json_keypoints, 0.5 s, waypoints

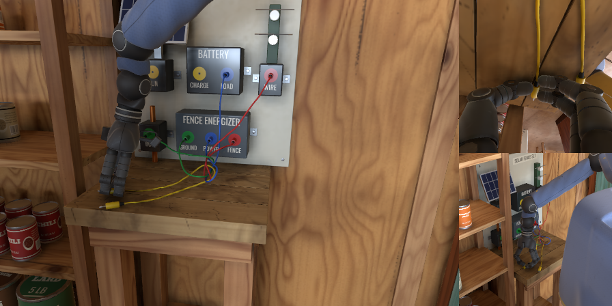R 630 128 775, -21 13 -97, -76 -65 7, 6, tips 0 -15 159, 15 13 159, -15 14 161. Camera 160 -465 1093, 83 48 -29, 50 -86 2
{"arm": {"points": [654.9, 112.4, 891.6, 639.9, 136.9, 774.3, 620.0, 119.8, 776.3], "thumb": [0.0, -15.5, 158.8], "index": [15.2, 13.0, 159.2], "middle": [-15.2, 13.8, 160.6]}}

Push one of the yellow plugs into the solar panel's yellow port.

{"arm": {"points": [655.1, 112.2, 889.5, 637.5, 134.9, 772.6, 622.4, 121.8, 774.0], "thumb": [0.0, -12.5, 156.8], "index": [15.2, 10.9, 158.8], "middle": [-15.2, 9.8, 158.6]}}
